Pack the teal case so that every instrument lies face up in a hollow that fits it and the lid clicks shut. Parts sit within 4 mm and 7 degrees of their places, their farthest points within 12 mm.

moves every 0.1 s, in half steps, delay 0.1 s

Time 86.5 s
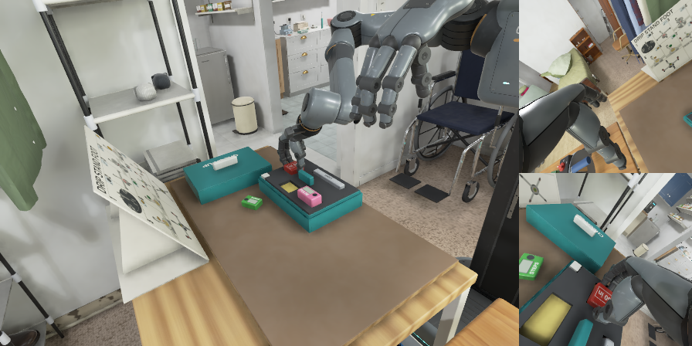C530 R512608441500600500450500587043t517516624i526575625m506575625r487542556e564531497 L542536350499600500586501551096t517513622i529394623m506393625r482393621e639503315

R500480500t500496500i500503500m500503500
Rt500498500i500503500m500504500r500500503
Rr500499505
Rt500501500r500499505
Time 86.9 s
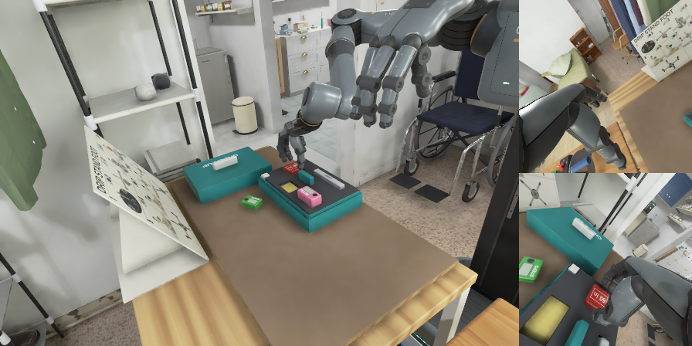C530 R512605441500600500450500587049t516513624i526578625m506578625r487541558e564530497 L543536350499600500586501551096t517513622i529394623m506393625r482393621e639503315

R500498500t500499500i500503500m500503500r500499506
R500486500500498498500t500493500i501508500m500508500r500500505
R495472495500496500500t500490500i501511500m500510500r500500504
R471472481500488500500e492488485
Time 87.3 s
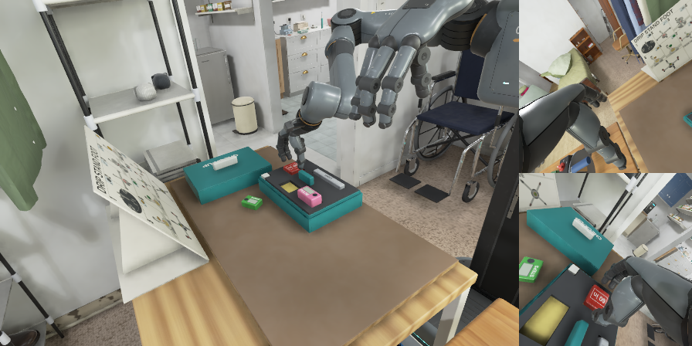C530 R512604441500600500450500586054t516512624i527581625m506582625r487540564e564530497 L542536350499600500586501551096t517513622i529394623m506393625r482393621e639503315

R447482465500478500500r500500501
R428492454500472500500r500500501
R421498449500468500500
R419500447500466500500
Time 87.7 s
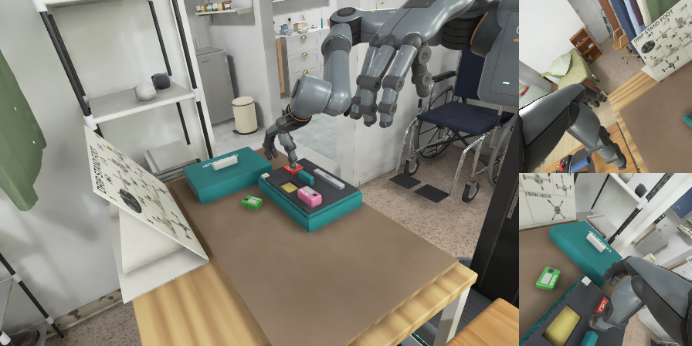C530 R500599433501600501436500577070t516503624i527590625m506589625r487540566e560530489 L543536350499600500586501551096t517513622i529394623m506393625r482393621e639503315

R423506449500468502500
R430516455498470502500e485516455
R441530462498474502500e486518457
R461544476500484502500e491522466
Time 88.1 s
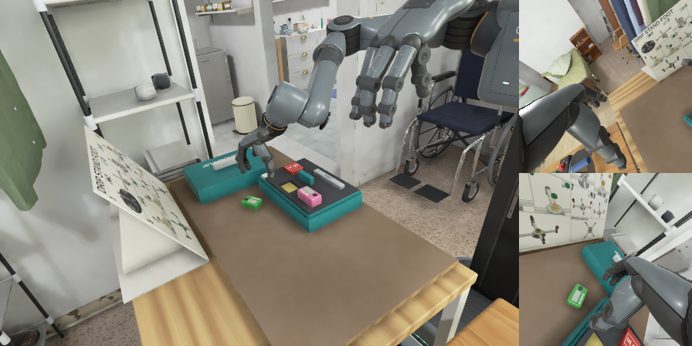C530 R484602423501600501420501560070t516503624i527590625m506590625r487540567e557534479 L543536350499600500586501551096t517513622i529394623m506393625r482393621e639503315

R483554489
R494546499500498502500
R500534502
R502518500
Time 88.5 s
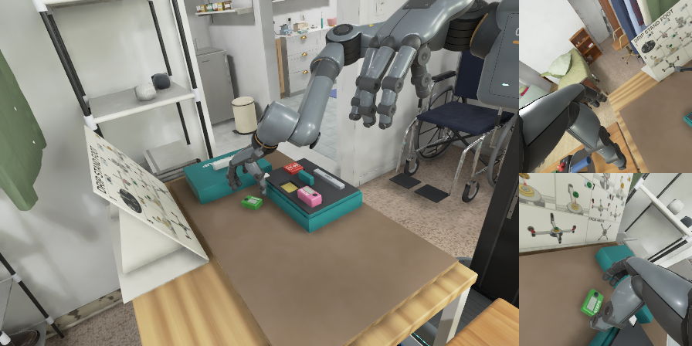C530 R480612421501600501417500555070t516503624i527590625m506590625r487540567e556539476 L542536350499600500586501551096t517513622i529394623m506393625r482393621e639503315

hold
hold
hold
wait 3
R502516500t500505500i499494500m500495500
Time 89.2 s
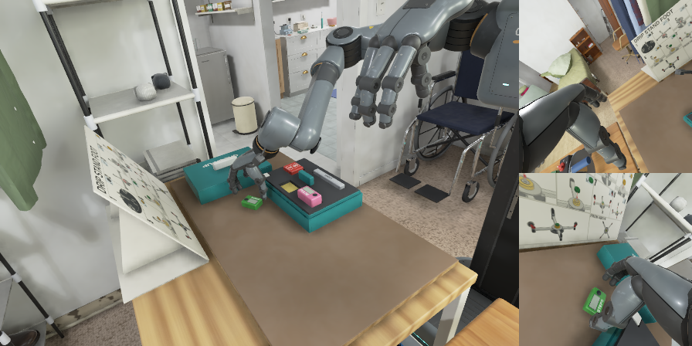C530 R480613421500600501417500555070t516503624i527590625m506590625r487540567e556539476 L542536350499600500586501551096t517513622i529394623m506393625r482393621e639503315

R502530500
R502534500m500495500
R500526500t500504500i499495500m500495500
R502516500t500504500i500495500m500495500
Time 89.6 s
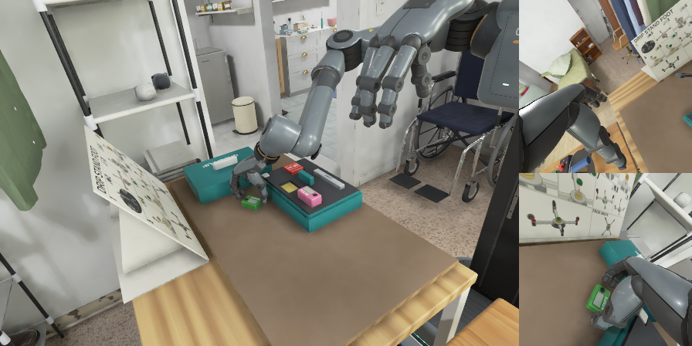C530 R480619421500600501417500555060t516508624i527584625m506584625r487540567e556542474 L542536350499600500586501551096t517513622i529394623m506393625r482393621e639503315

Rt500504500i500495500m500495500
Rt500504500i500495500m500495500
Rt500504500i500495500m500494500
Rt500504500i500495500m500494500
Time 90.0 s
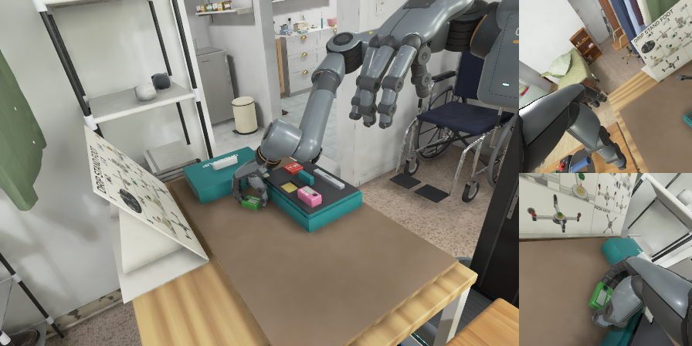C530 R480620421500600501417500555051t517512624i526579625m506579625r487540567e556543474 L543536350499600500586501551096t517513622i529394623m506393625r482393621e639503315

Rt500499500i500499500m500498500
Rt501506500i500498500m500498499r500500499
Rt501513498i500496499m500496498r500500497
R500498500t501518498i500493499m500493498
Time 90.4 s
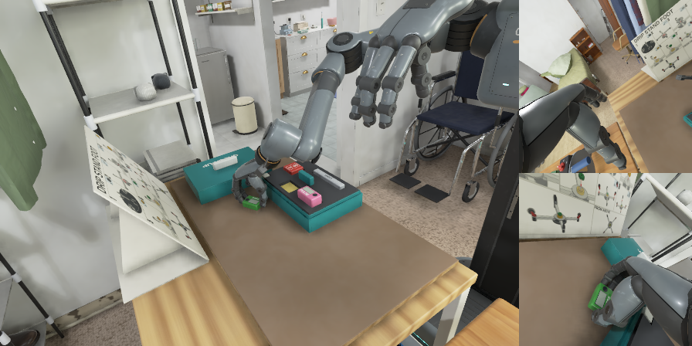C530 R480620421500600501417500555046t517513624i526576625m506576625r487540566e556543474 L543536350499600500586501551096t517513622i529394623m506393625r482393621e639503315

R500486500t501516498r500500497
R500470500t501516498i499491499m500490498r500500497
R504452499500502500500r500500497
R512442500500506500500m500491498r500500497e500470512
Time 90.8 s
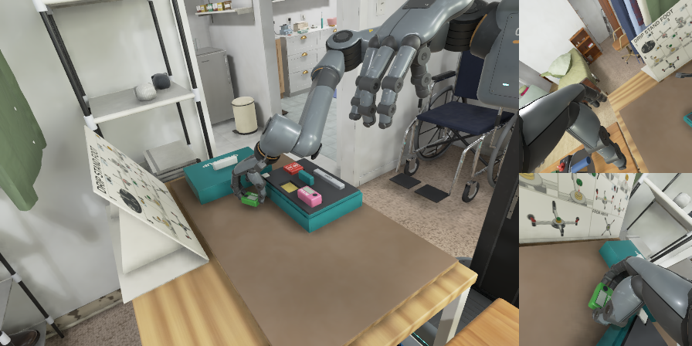C530 R481614421500600501417500556045t517514624i526576625m506576625r487541562e556540476 L542536350499600500586501551096t517513622i529394623m506393625r482393621e639503315

R526440500500514500500e500466512
R541448498500520500500r500500497
R553464496500526500500
R559478499500532500500
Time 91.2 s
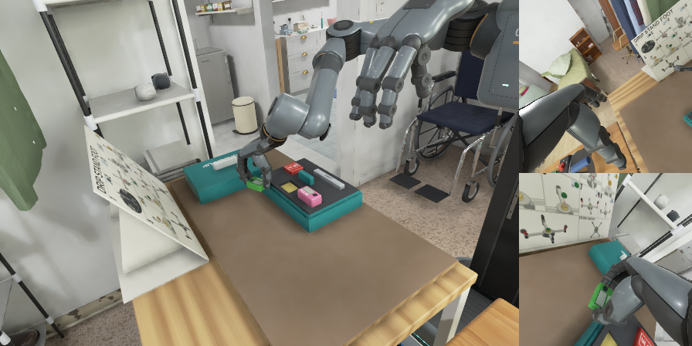C530 R489603420499600500426499567045t517514624i526576625m506576625r487541559e557535479 L543536350499600500586501551096t517513622i529394623m506393625r482393621e639504316

R563492498500532498500r500501498
R563500498502532498500
R557504499502528498500
R547506497500524498500r500502499
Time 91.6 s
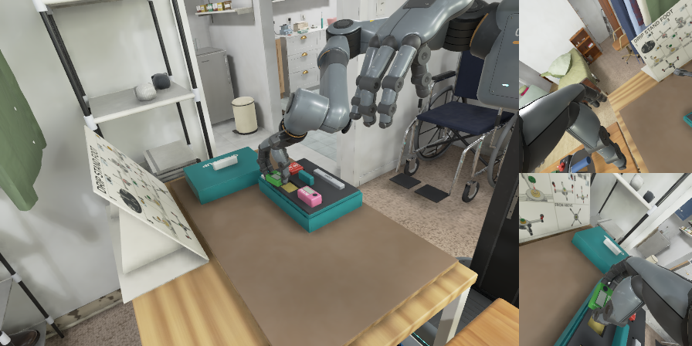C530 R502602420499600501443499582045t517514624i526576625m506576625r487541557e557535479 L543536350499600500586501551096t517513622i529394623m506393625r482393621e639504316

R535510499500518498500
R522512499500512500500
R512508500500506500500
R504502499
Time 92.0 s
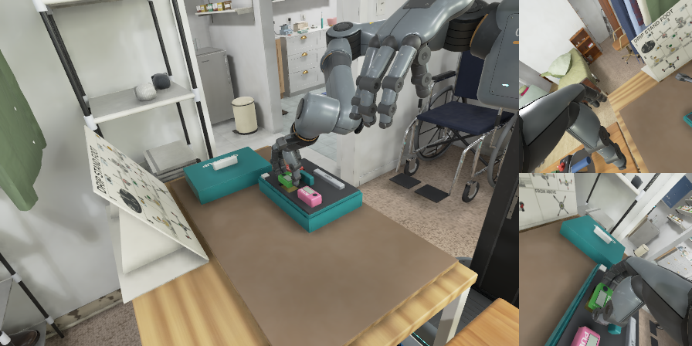C530 R507604420500600501451499587045t517514624i526576625m506576625r486543556e557537478 L543536350499600500586501551096t517513622i529394623m506393625r482393621e639504316

hold
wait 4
R500506502
R499512504
R499516504498500502500
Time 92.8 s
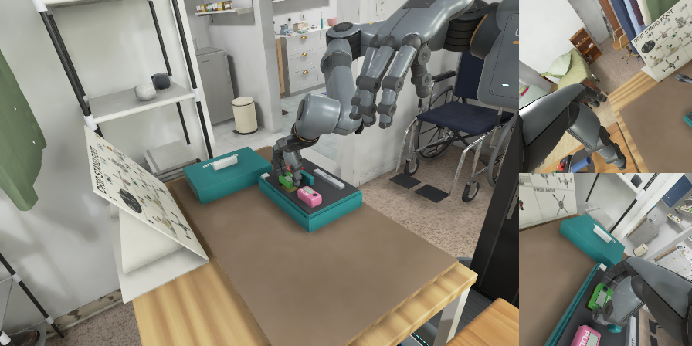C530 R507605420500600501451499587045t517514624i526576625m506576625r486543556e557537478 L543536350499600500586501551096t517513622i529394623m506393625r482393621e639504316

R500516502
R500510502500500500500
R500502500
hold
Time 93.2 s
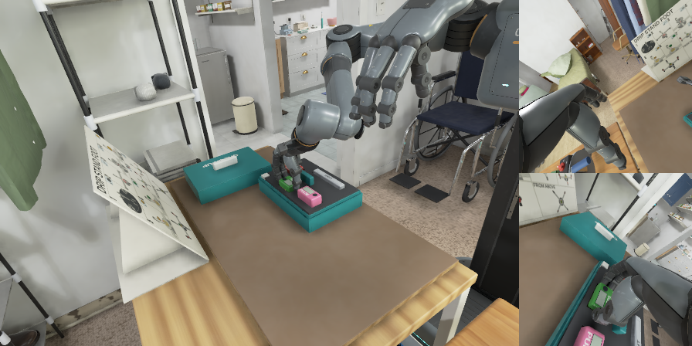C530 R507608420499600500451500587045t517514624i526576625m506576625r486543556e557538479 L542536350499600500586501551096t517513622i529394623m506393625r482393621e639504316

hold
R502500498t500513498i500494499m500494498
R503502496t500504500i500498500m500498500
Rt500499500i500501500m500501500
R500498498t500499500i500501500m500501500
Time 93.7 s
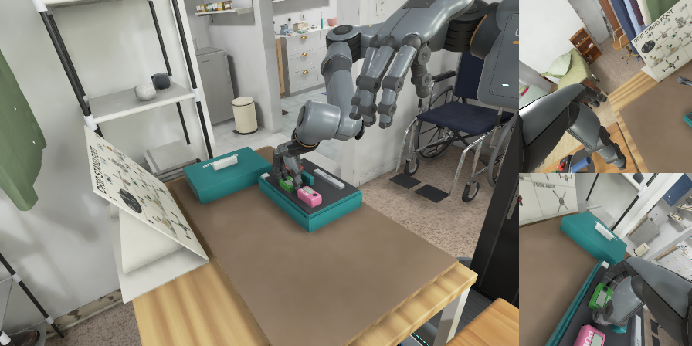C530 R507608420499600500451500587046t516513624i526576625m506576625r486543556e557538478 L543536350499600500586501551096t517513622i529394623m506393625r482393621e639504316

R502486498t500498500i500502500m500502500
R502476498t500498500i500502500m500502500
R500480500t500496500i500504500m500504500
Rt501498500i500505500m500505500r500499503
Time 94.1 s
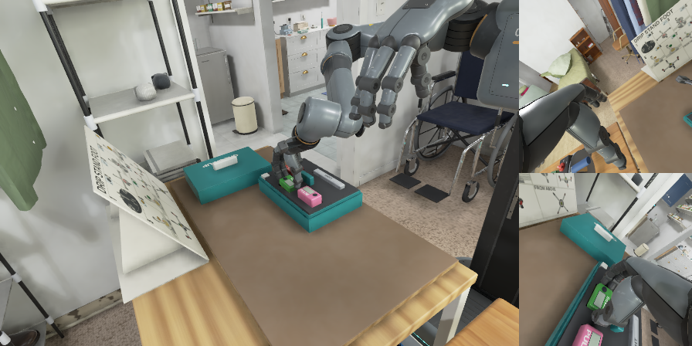C530 R507605420499600500451500587051t516511624i526578625m506579625r486543556e557537479 L542536350499600500586501551096t517513622i529394623m506393625r482393621e639504316

Rt501500500r500497506
Rm500502500r500498507
R500498500t500504500i500497500m500496500r500498508
R497486504t500506500i500495500m500495500
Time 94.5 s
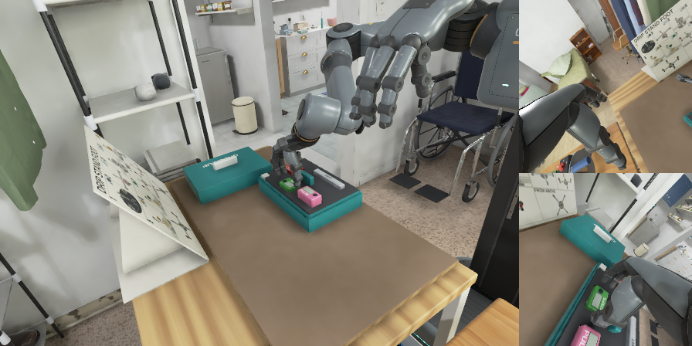C530 R507605420499600500451500587056t517510624i527583625m506583625r487541562e557537479 L542536350499600500586501551096t517513622i529394623m506393625r482393621e639504316

R491474509m500495500
R472472526t500504500i500495500m500495500
R451474543t500504500i500495500m500495500
R437482553500502500500t500504500
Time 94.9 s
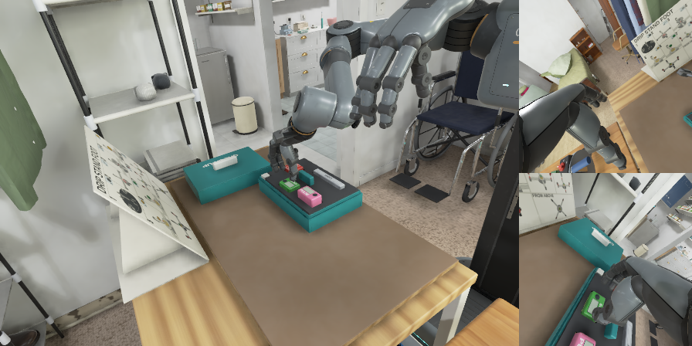C530 R504600422500600500451500587046t517515624i526578625m506577625r487540566e557535480 L543536350499600500586501551096t517513622i529394623m506393625r482393621e639504316

R430490558t500504500i500497500e502488512
R427496563500502500500i500498500m500498500e503488509
R425496563500502500500t500507499i500495499m500496499r500501498
R425500563t500501500i500500499m500500499r500501500
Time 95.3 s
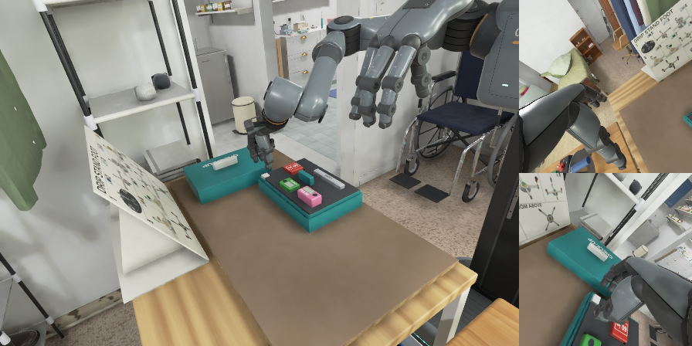C530 R487598437500600500453500588036t517520624i526573625m506573625r487540566e558533483 L542536350499600500586501551096t517513622i529394623m506393625r482393621e639503315

R425502563500502502500i500501500m500501500r500500501
R428502562
R432502560500502500500
R439502553502502500500
